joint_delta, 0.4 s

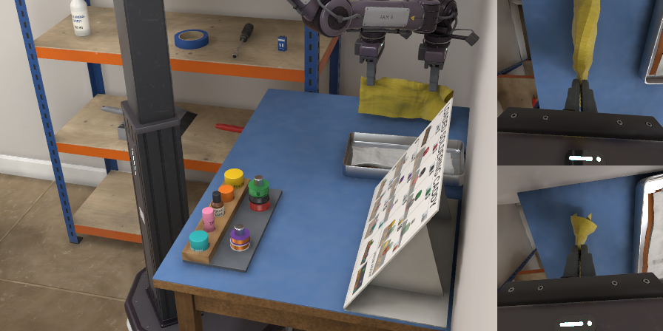R joints 38 -1 -6 44 -16 -81 63, 624 -172 898, 1 -1 -100, -66 -75 0, 2. L joints 72 -10 -114 46 -62 1 109, 498 -62 895, 1 -1 -100, -67 -75 0, 2. Torso joints 906. Base. Camera -442 -1579 1755, 30 79 -54, 93 -38 -4

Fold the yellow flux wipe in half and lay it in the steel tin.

R499500500500499501501501 L499499498499501501501501 B500500500
